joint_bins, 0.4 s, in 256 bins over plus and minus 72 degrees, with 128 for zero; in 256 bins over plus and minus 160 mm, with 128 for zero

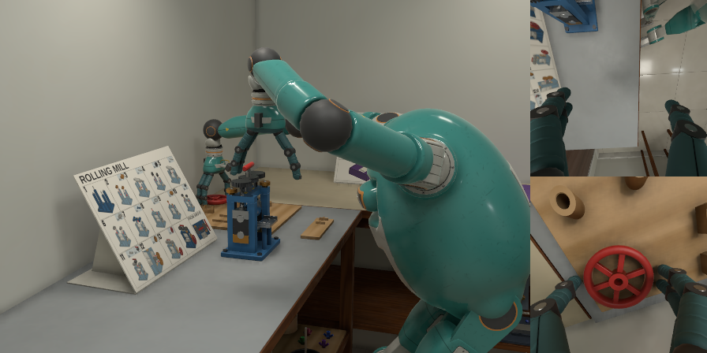R joints 103 64 -90 33 -72 81 116, 635 -500 829, 0 0 -100, 58 82 0, 106, tips 0 -62 146, 12 61 147, -12 61 147. L joints 125 79 -63 114 -61 107 -133, 410 211 1076, 0 1 -100, -93 36 1, 126, tips 0 75 145, 12 -74 147, -12 -74 147. Torso joints 393. Base. Camera 313 1592 1369, 7 -97 -22, -100 -7 -1

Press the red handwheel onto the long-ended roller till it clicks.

128 128 128 128 128 128 128 152 128 135 128 128 113 128 128 115 128 128 128 128 128 128 128 128 255 128 128 128 128 128 128 128 128 128 128 128 128 128
